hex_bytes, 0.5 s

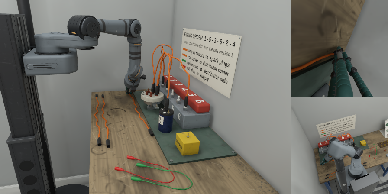R -105 492 1349, -18 69 70, -92 -37 13, 20. Base. Camera 515, 1 37 93, 100 -3 0

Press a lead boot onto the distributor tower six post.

74C8EE50183692E6E5ECA800800800
